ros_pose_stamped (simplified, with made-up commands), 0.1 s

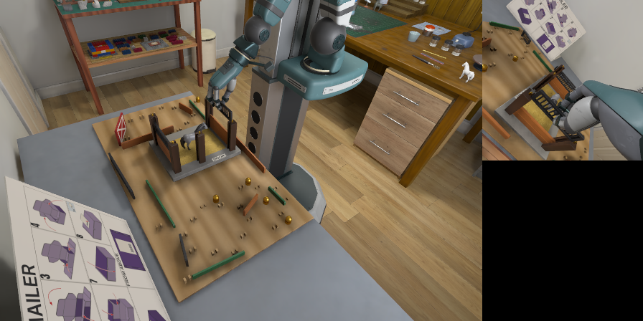R 33 -397 158, -11 -3 -99, 5 -100 3, 0, tips 15 39 124, 23 55 125, 5 54 125. Base. Camera 669 -788 653, -56 43 -70, 56 82 6
pose: {position: {x: 0.0330, y: -0.3971, z: 0.1579}, orientation: {x: 0.998, y: 0.024, z: -0.054, w: 0.015}}
gripper: {position: 0.0003}
thumb: {thumb_x: 0.0148, thumb_y: 0.0393, thumb_z: 0.1236}
index: {index_x: 0.0230, index_y: 0.0549, index_z: 0.1251}
middle: {middle_x: 0.0053, middle_y: 0.0542, middle_z: 0.1253}
base: {forward: 0.0000, left: 0.0000, turn_left: 0.000}

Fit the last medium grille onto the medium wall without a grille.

pose: {position: {x: 0.0367, y: -0.3955, z: 0.1558}, orientation: {x: 0.998, y: 0.024, z: -0.054, w: 0.015}}
gripper: {position: 0.0004}
thumb: {thumb_x: 0.0163, thumb_y: 0.0566, thumb_z: 0.1166}
index: {index_x: 0.0211, index_y: 0.0444, index_z: 0.1207}
middle: {middle_x: 0.0051, middle_y: 0.0446, middle_z: 0.1205}
base: {forward: 0.0001, left: 0.0000, turn_left: 0.000}
